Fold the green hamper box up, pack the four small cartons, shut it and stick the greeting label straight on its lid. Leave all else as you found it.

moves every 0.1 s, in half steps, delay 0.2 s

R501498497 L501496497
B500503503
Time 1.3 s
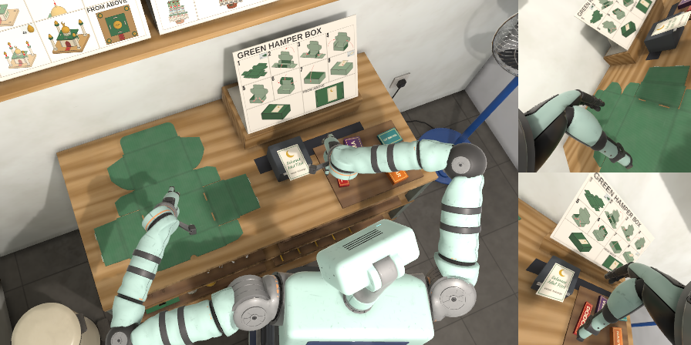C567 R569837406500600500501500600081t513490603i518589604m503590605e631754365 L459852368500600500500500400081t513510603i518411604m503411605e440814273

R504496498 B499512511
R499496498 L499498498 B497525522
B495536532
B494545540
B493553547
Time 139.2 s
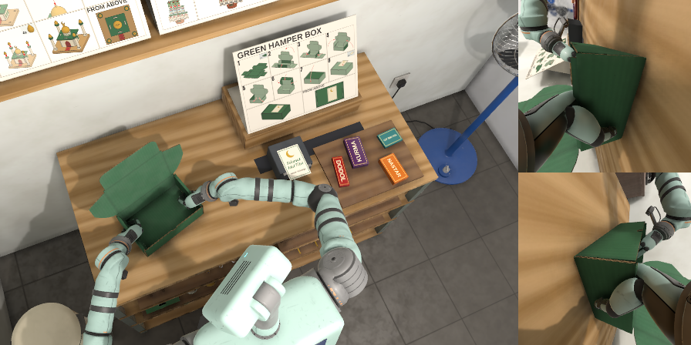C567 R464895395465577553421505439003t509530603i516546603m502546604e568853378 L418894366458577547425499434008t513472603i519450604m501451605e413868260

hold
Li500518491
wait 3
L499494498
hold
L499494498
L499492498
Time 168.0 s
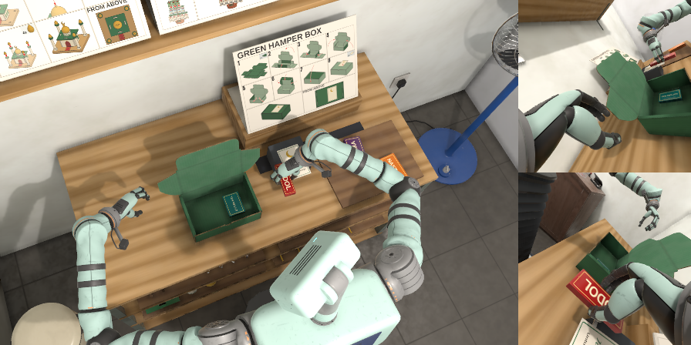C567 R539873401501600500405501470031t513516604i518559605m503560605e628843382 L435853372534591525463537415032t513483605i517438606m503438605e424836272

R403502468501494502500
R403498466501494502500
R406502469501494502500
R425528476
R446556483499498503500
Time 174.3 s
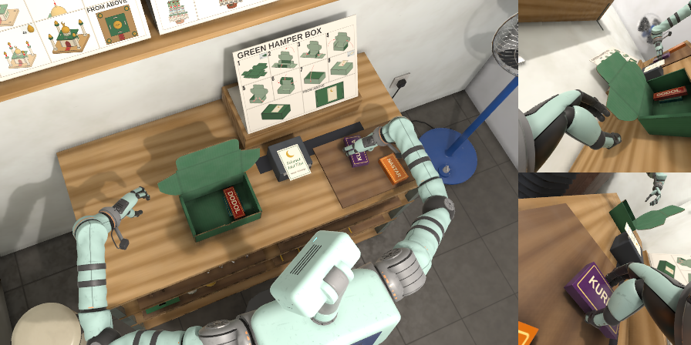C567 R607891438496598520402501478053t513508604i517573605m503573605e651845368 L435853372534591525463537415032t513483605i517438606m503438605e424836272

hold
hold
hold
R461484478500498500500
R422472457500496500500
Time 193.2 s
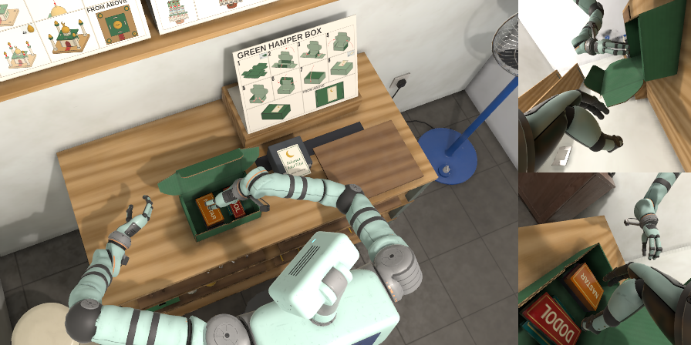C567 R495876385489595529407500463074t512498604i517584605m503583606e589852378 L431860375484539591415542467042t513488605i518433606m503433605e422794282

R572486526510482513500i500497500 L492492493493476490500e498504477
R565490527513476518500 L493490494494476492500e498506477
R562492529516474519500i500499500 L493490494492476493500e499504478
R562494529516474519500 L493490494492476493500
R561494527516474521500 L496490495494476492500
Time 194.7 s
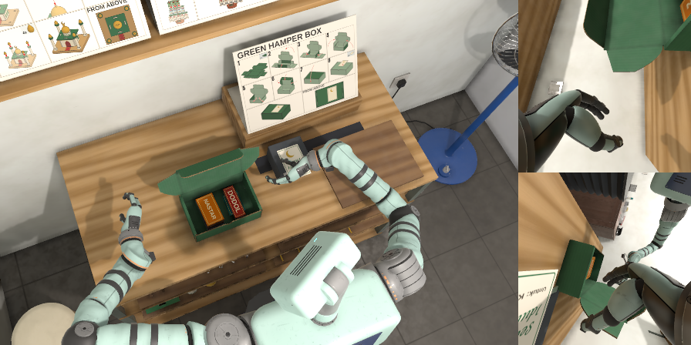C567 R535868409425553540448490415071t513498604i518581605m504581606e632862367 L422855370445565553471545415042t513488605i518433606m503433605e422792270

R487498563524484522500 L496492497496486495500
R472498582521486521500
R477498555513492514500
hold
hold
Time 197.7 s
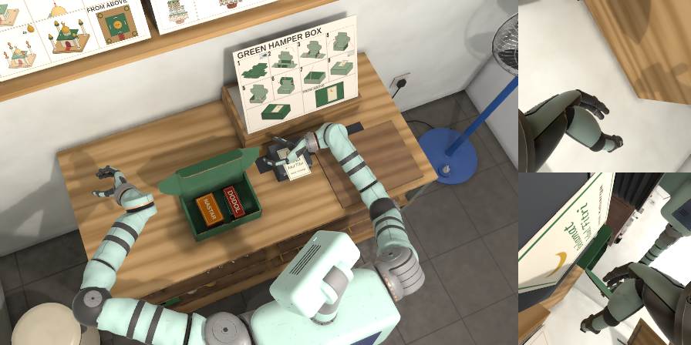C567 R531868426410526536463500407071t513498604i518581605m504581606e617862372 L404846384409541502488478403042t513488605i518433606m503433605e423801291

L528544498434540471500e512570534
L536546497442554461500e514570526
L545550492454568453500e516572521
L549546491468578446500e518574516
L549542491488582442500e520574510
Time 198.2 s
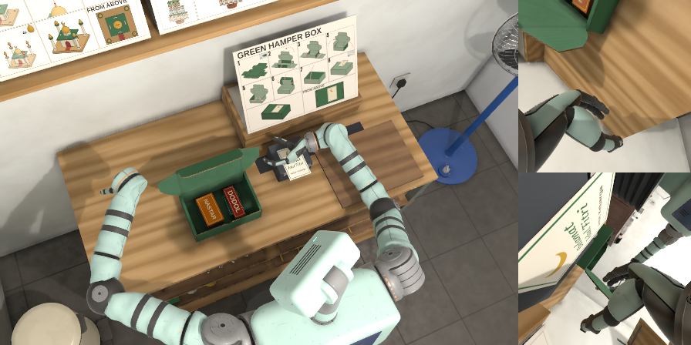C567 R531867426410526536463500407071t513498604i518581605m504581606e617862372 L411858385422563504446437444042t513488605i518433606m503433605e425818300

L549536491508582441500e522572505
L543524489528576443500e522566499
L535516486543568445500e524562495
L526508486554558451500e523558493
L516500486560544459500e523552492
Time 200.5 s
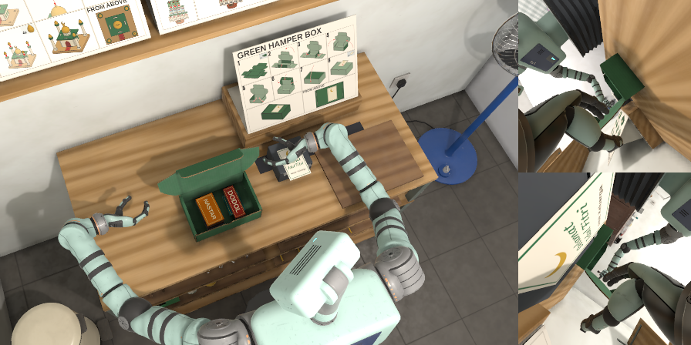C567 R531867425410526536463500407071t513498604i518581605m504581606e617862372 L428867378536526590407500537042t513488605i518433606m503433605e438855294

R466496483t500512500i500489500m500489500 L558496535
R467496482t500501500i500501500m500500499 L552496522
R467496480t501511499i500494499m500496499 L550496517
R467496480t500502500i500498500m500497500 L549496515
R467496482t500503500i500496500m500495500 L549496515
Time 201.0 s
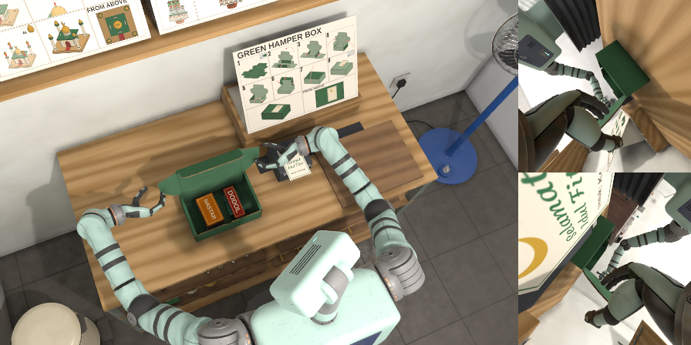C567 R521867421410526536463500407051t513509604i518572606m504573605e612864371 L442867387536526590407500537042t513488605i518433606m503433605e444861297

R467496482t500505500i500496500m500498500 L545496516
R482496489t501519497i500487498m500495499 L529496511
Rt500502500i500498500m500499500
Rt500494500i500503500m500499500
Rt499489501
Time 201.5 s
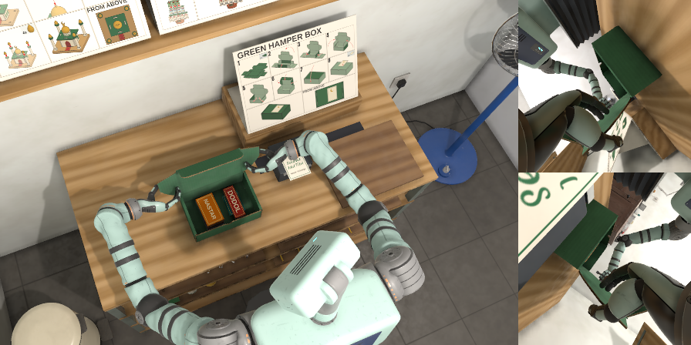C567 R515867418410526536463500407029t513522603i518561605m504567605e609865370 L451867390536526590407500537042t513488605i518433606m503433605e447864298

hold
hold
Rt500499500
R503496496
hold
hold
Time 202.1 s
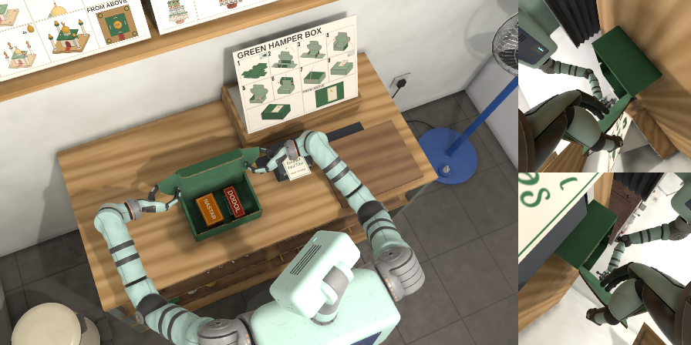C567 R515867418410526536463500407042t513512604i518566605m504567605e609865370 L451867390536525590407500537042t513488605i518433606m503433605e447864298

hold
R504498498500498500500t500505500i500495500m500496500 L498498496t500495500i500505500m500505500
R506498499 L497498495
R506498499t500505500i500495500m500496500 L497498495498500501500t500495500i500506500m500505500
R505496497t500504500i500496500m500496500 L499496494t500495499i500506499m500505500
R505496497t500504500i500496500m500496500 L499496494t500495499i500507499m500505500
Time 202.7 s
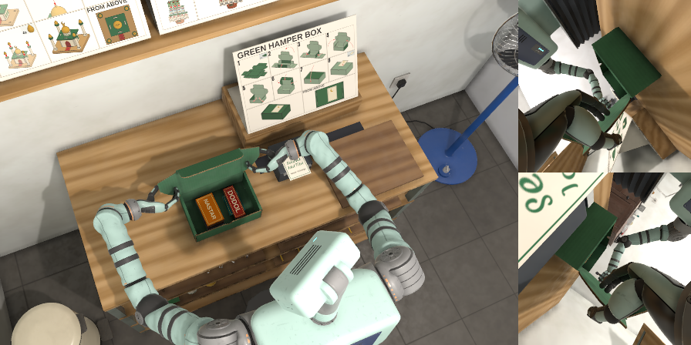C567 R516867418410526535464500407035t513516604i518562605m504563605e609865370 L450867390536526590407500537034t513484605i518437606m503437605e447864297

R507496497t500504500i500496500m500496500 L499496494t500496500i500506500m500505500
R506496495t500504500i500496500m500496500 L501496493t500497500m500505500
R506496495t500504500i500496500m500496500 L501496493t500497500i500504500m500505500
R506496495t500504500i500496500m499496500 L500496491t500496500i500505500m500505500
R508496494500498500500t500504500i500496500m499496500 L502496490t500496500i500505500m500505500
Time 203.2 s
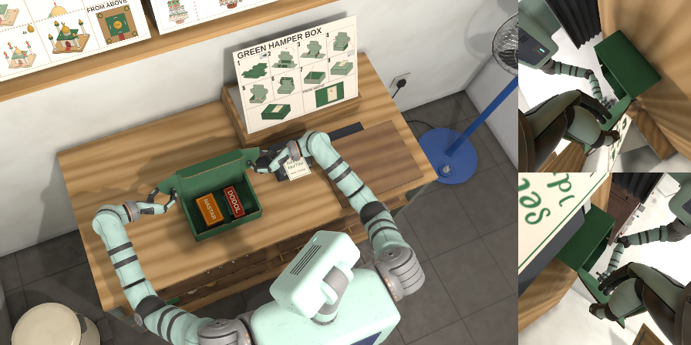C567 R517867417410526535463500407023t513521604i517556605m504557605e610865370 L450867388536526590407500537021t513479604i518445605m503445605e447864296

R507494492t500504500i500496500m500496500 L504494489t500496500i500505500m500505500
R507494490t500504500i500496500m500496500 L504494489t500501500i500506500m500505500
R507496490t500499500i500496500m500496500 L504494489i500506500m500499500
R506496489500502500500t500499500i500496500m500496500 L506494489i500506500m500499500
R503496479500512500500i500495500m500496500 L515496484500488500500t500490498i499505498m500503499
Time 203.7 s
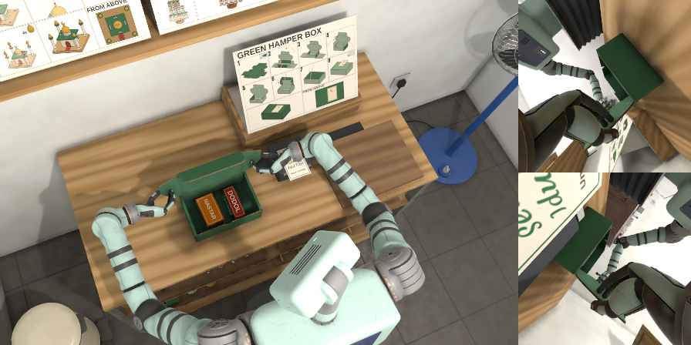C567 R518867416410526535464500407013t513526605i517550605m503551605e612866369 L450867386536526590407500537012t513476605i518453606m503451606e446865294

R502496466500524500500i500495500m500496500 L523496478500476500500t502474491i499513493m501510496
R500496462500532500500i500495500m500495500 L528496476501470502500t505462481i498520487m501514493
R496496462501534502500i500496500m500495500 L530496479503466501500t505464480i497521486m501513493
R492500464501532502500t500504499i500499499m500501500 L531500481502466499500t504469482i496522486m500512494
R488502466500532500500t501520494i499491495m500496497 L533502485502468499500m499510495
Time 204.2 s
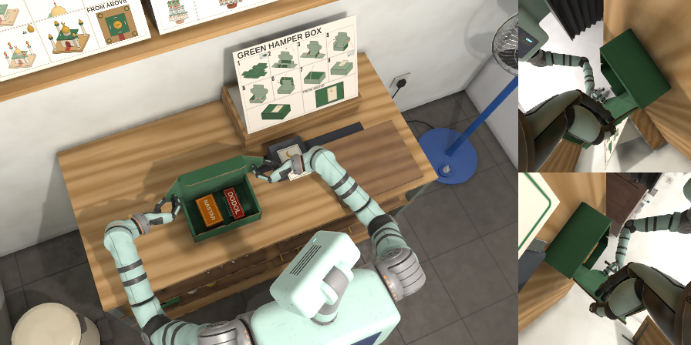C567 R519867409419527552446500416011t513521605i518544606m503545605e617872362 L455866381518527595402499519000t513468603i519458604m504456604e451872285

R483500468501532502500t503534486i498482489m501492495e479536446 L533500491502468499500t505469482
R479500470504532503500t506540478i498478484m501489493e462538438 L533500496504468500500
R477502473504534503500t505533482i498478485m501490494e450538426 L534504497504468500500
R477506473504536503500i498478486m500490495e446534422 L537506498504466500500e574526479
R477508473504538503500t505532482e448526425 L537510498505464502500e564520472
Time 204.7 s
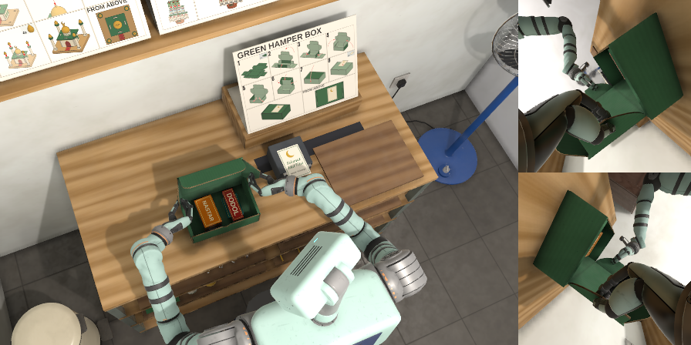C567 R516867402438524574423500436000t513530603i517539603m504542603e615881347 L462867379487524596401500487000t513467602i518458604m507457603e467883275

R477512475505536502500e452518430 L537512498505466502500t505471483i497524485m497510494e557514471
R484516479505524502500i498477485e473510446 L531516495505478502500e542508472
R491520480508510503500e498506468 L523520492506492504500e526504470
R499524483508504503500e516504482 L517524490506498504500e509500467
R507526486507500501500e527502492 L511526486506500504500e497498464
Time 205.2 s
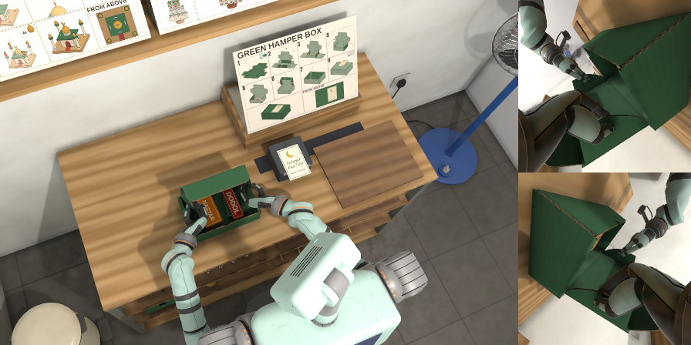C567 R511870396460519590409500459000t513531603i517540604m506541603e604887328 L469870378461518590408500460000t514466602i518457605m507457603e484888268

R512524492505498502500e531500501 L504526485505502502500e486494465
R515522495503500501500e533498505 L498522486503502501500e477492469
R515516500502500499500i498476484m498491494e528498509 L492518488e474492477
R514512502e523498511 L491512491498502501500e473492484
R512508503
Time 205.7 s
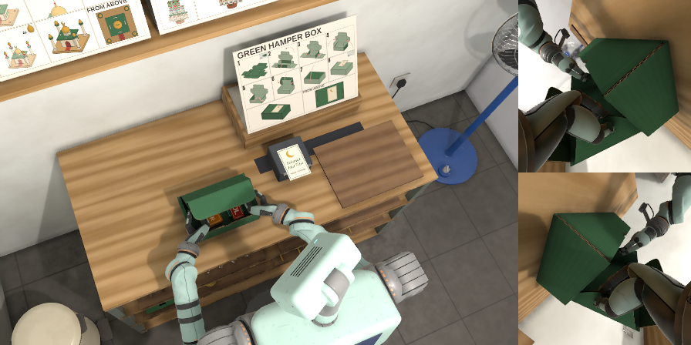C567 R514875393460512591408500460000t513531603i517540604m506541603e611888325 L469875374460512591409500459000t514466602i518457605m507458603e483887258

hold
L501504502
Lt507471483m497511494
Rt506530483i498475483
Lt504480490i498516491m498508495
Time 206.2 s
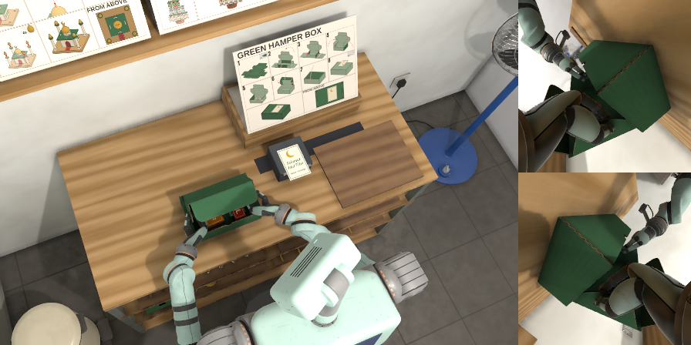C567 R515876393460511591408500460000t512532602i517541605m505542603e614887327 L468876373460512591408500460000t513467602i518458605m506457603e479886256

Lt501495498i500504498m500502499
Lt500501500i500499500m501499500
Lt500501500i500499500m500498500
Lt500501500i500498500m501498500
Lt500502500i500498500m501498500
Lt501508501i500489500m501492501
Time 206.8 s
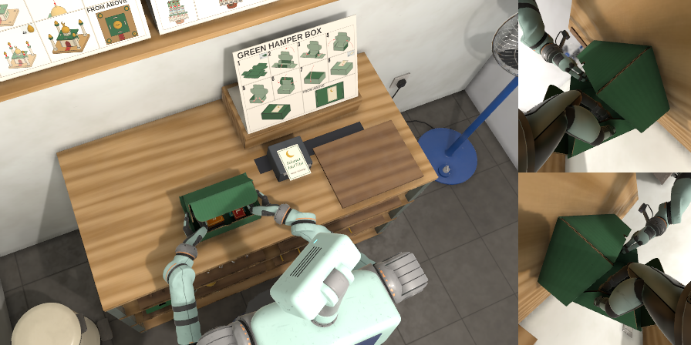C567 R515876393460511591408500460000t512532602i517541604m505542603e614888327 L468876373460512591408500460001t512469603i518456605m507455603e479886256

L502498499t501514502i501482500m499486502
Lt500517501i501480500m499484501
Lt500516501i500482501m497484501
Lm498488500
Li499495500m497493500
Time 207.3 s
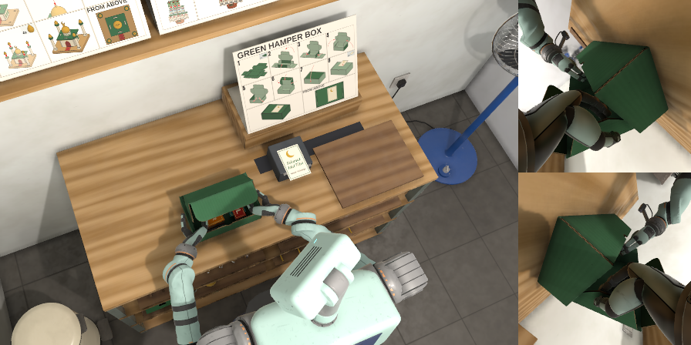C567 R515876393460511591408500460000t512532602i517541604m505542603e614888327 L468877373460513591408500460033t513484604i519437605m507439605e479886256

Lm498497500
hold
Rt507529484m500489494
L503496496
L507496486
Rm501491495 L515492462
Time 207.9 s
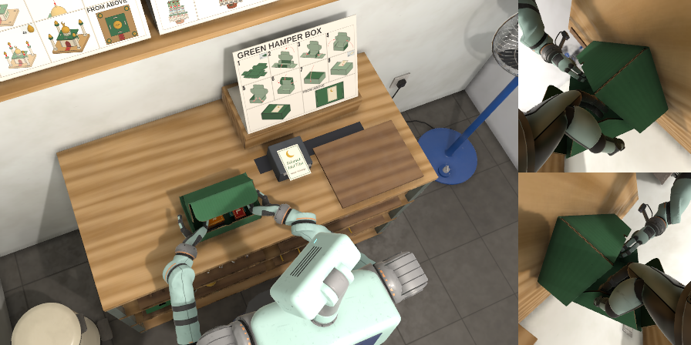C567 R515876393460511591408500460000t513532603i517541604m504542603e614888327 L468877373460513591408500460050t513492605i518430605m504430605e479886256

L521490442
L521490435e521486435
Rm500490494 L508486441498500496500e511484444
L474480459490498489500e477484469
L447476476483498482500e446484492
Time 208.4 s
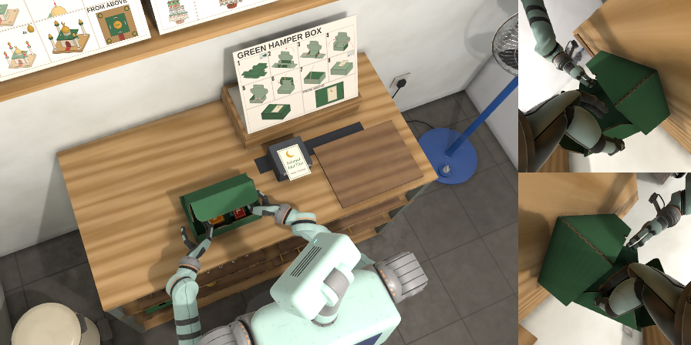C567 R515876393460511591408500460000t513532603i517541604m504542603e614887327 L471875361460513591408500460050t513492605i518430605m504430605e483884244

L439474482478498477500e429478500
L445472486479496474500
L468466497481492474500
L489460510481488474500
L496458515483486473500
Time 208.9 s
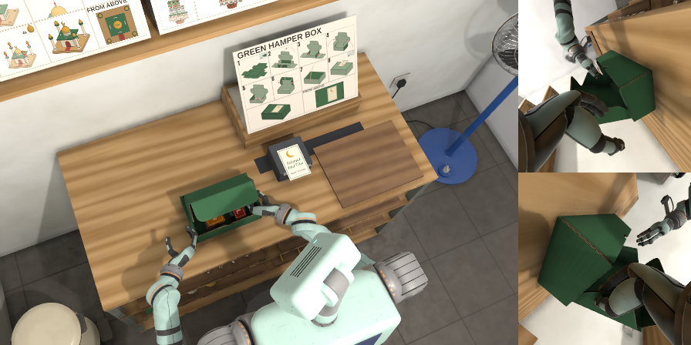C567 R515876393460511591408500460000t513531603i517540604m505541603e614887327 L459870354463534586410510457050t513492605i518430605m504430605e469878240

L497458512483484473500e466496545
L497458512482486471500e461490545
L495458513482486471500e453482546
L495458513482486471500
L497460512482486471500
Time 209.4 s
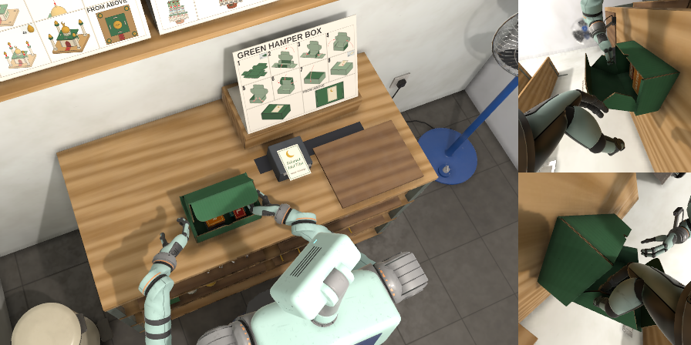C567 R515876393460511591408500460000t513531603i517540604m505541603e614887327 L456860356465558574421524444050t513492605i518430605m504430605e458876251

L497460512483486473500
L501462513483486473500
L518470516485482472500
L536476521489478472500
L545478521492478473500e495496555
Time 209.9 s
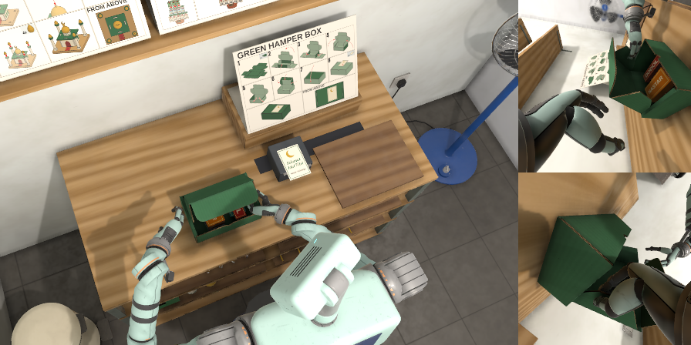C567 R515876393460511591408500460000t513531603i517540604m505541603e614887327 L455851360474578557438532429050t513492605i518430605m504430605e443867262

Rm500489494 L547480520493478475500e498496558
L546480523491478476500e497492561
Ri497475482m500490494 L546480523490478474500
Rm501491495 L547480520492478473500
L547480520492476473500
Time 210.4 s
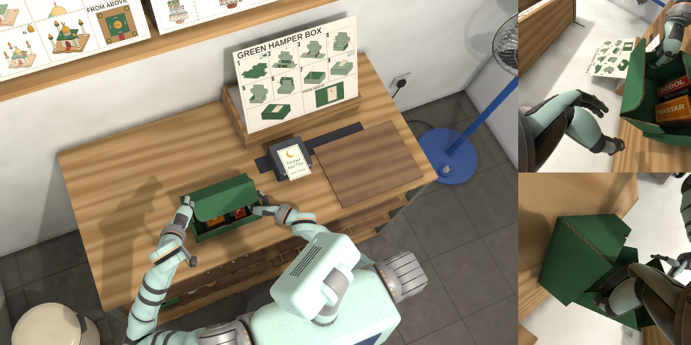C567 R515876393460511591408500460000t513531603i517540604m503541603e614887327 L468845366486589544466537413050t513492605i518430605m504430605e440863281

L547480520490476474500
L550486523491480476500
L565498527494486483500e530502565
L581510531498492490500e548514566
L591518535e556518562
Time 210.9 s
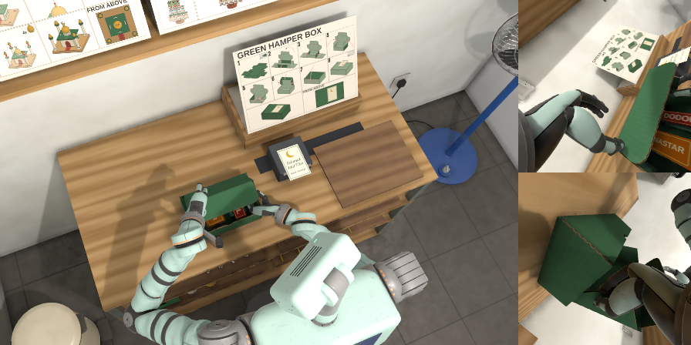C567 R515876393460511591408500460000t513531603i518540604m504541603e614887327 L481842372499594534494534406050t513492605i518430605m504430605e443859299

L583526532
L546538523496502500500
L511548515489502501500
L495552518482500500500
L491548524474500501500
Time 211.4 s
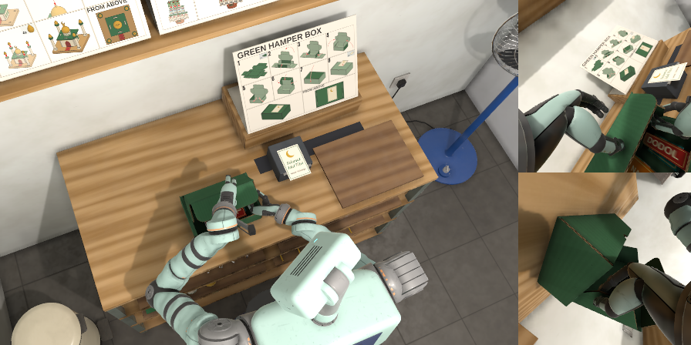C567 R515876393460511591408500460000t513531603i518540604m504541603e614888327 L499849380501595532497532405050t513492605i518430605m504430605e453863309

L491536528470500501500
L490524527472500502500
L496512515485500500500
hold
Lt498497500
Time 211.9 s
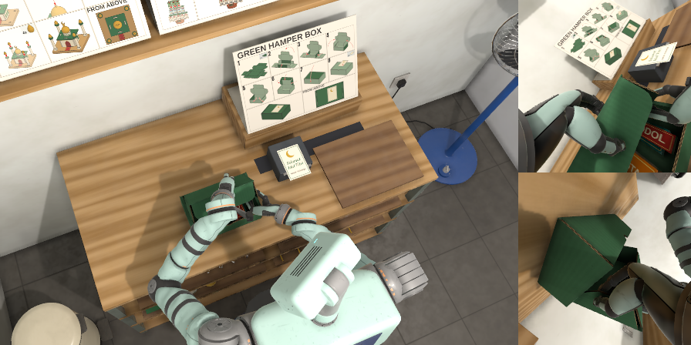C567 R515876393460511591408500460000t513531603i518540604m504541603e614887327 L497861385500600508497508400051t514493604i518429605m504430605e455860313

hold
Re505498511 Lt498496500
Re522490538
Re536480563 Lt498496500
Re537474571 Lt498496500
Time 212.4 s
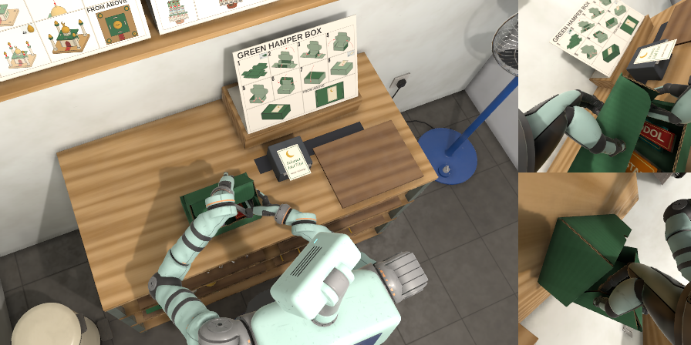C567 R515876393460511591408500460000t513531603i518540604m504541603e614887327 L497861386501600506497506400052t513494604i518429605m504430605e455860314

Re534470573 Lt498495500
Re530464574
Re527456576 L499498498t498495500
Re521450578 Lt498495500
R501502502e515444584
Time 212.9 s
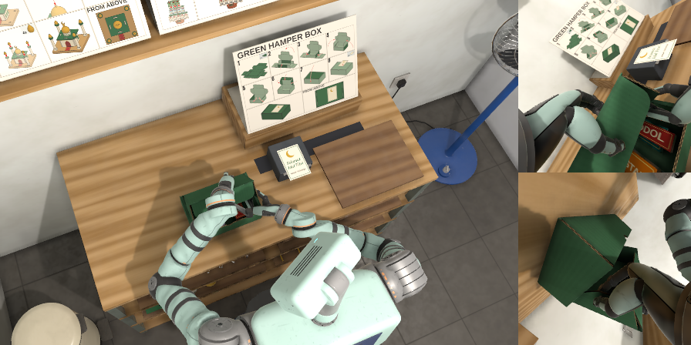C567 R515876393460511591408500460000t513531603i518540604m504541603e623880345 L497861386501600506497506400051t513493604i518429605m504430605e455860314

Re508436584 Lt498495500
Rt505520491i498483490m500494496e503438573 L500498500500500500500
R504502503t501505498i499496498m500498499e500462542 L503498501496500500500
Rt500499500i500501500m500501500e500486515 L506498499494500501500
R504500500t500499500i500501500m500501500 L504496500496500502500t499495500
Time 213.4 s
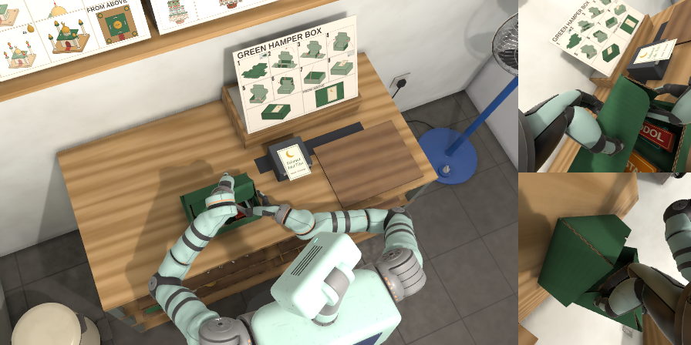C567 R515876393460511591409500460000t513531603i517540604m504541602e627866365 L497861386501600505497505400050t512492604i518429605m504430605e455860314

R509498491t501499500i501502500m500502500
R520494467t501498500i500502500m500502500 Lt500495500i500501500
R530490446t500493500i500510500m500509501
R537490441t500488501i500517500m500515502e530508475 Lt501495500
R547490454496502502500t500486501i500519500m500517501e540500477
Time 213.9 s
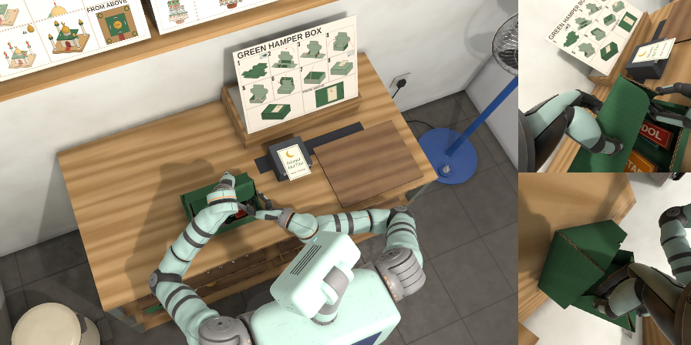C567 R518876388460513591409500460004t513528603i518544605m504545603e629865365 L497861386500600502497502400050t511492604i518429605m504430605e455859316

R571492491485502507500t500491501m500513501e569476481 Li500502500
R584492525478504510500i500506501 L503504496504502500500t501496500
R568494537476508515500 L508516485517500499500t501496500
R542496538478512519500 L510526473528500498500
R519496535480514523500 L508530470534500497500t502496500
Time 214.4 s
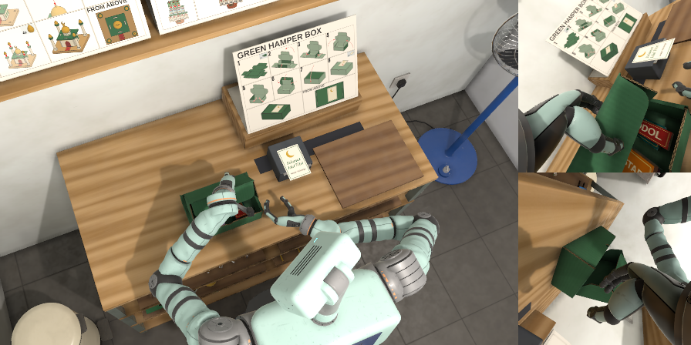C567 R536874385461522590408491462038t513514604i518564605m504564605e645861359 L498862386500600506497506400050t512492604i518428605m504430605e455859315

R506496532481516526500 L507532472535500499500i500503501
R510496522482516528500 L508536474535500499500
R517496512481516526500 L509534476532502498500t501497500
R519494507481516526500 L506528480524502500500i500504500
R519496507482516528500 L504524485515500500500i500505500
